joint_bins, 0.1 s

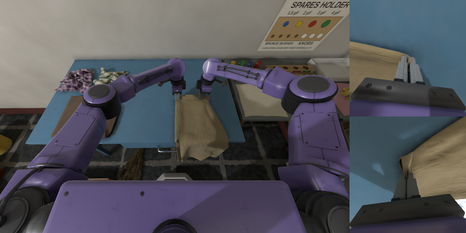R joints 95 28 65 73 -52 -79 -27, 592 -152 845, 0 9 -100, -100 0 0, 7. L joints 82 1 83 50 -62 -93 -13, 593 -16 842, 0 -4 -100, 100 0 0, 9. Torso joints 736. Base. Head 0 60. Camera 115 0 1435, 50 0 -87, 0 -100 0

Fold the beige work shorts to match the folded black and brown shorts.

129 129 128 130 128 128 129 11 128 129 128 130 128 128 129 14 128 150 128 128 128 128
